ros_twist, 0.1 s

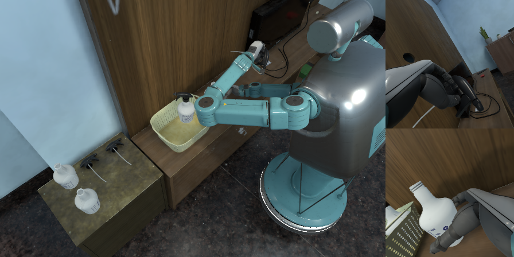R 640 94 46, 20 93 -30, 98 -21 0, 96, tips 15 -14 122, 21 107 123, 4 108 124. L 519 -64 326, 7 -66 -75, -39 68 -62, 28, tips 15 -24 124, 21 -67 125, 5 -68 125. Base. Camera -46 901 1225, 42 -39 -82, -67 -74 1

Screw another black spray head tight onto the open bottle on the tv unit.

right_twist: {linear: {x: 0.018, y: 0.100, z: -0.032}, angular: {x: 0.00, y: 0.00, z: 0.00}}
right_gripper: {position: 0.087}
right_thumb: {thumb_x: 0.000, thumb_y: 0.019, thumb_z: -0.004}
right_index: {index_x: 0.000, index_y: -0.010, index_z: -0.002}
right_middle: {middle_x: 0.000, middle_y: -0.030, middle_z: -0.005}
left_twist: {linear: {x: 0.000, y: 0.000, z: 0.000}, angular: {x: 0.00, y: 0.00, z: 0.00}}
left_gripper: {position: 0.013}
left_thumb: {thumb_x: 0.000, thumb_y: 0.000, thumb_z: 0.000}
left_index: {index_x: 0.000, index_y: 0.000, index_z: 0.000}
left_middle: {middle_x: 0.000, middle_y: 0.000, middle_z: 0.000}
cmd_vel: {linear: {x: 0.000, y: 0.000}, angular: {z: 0.00}}
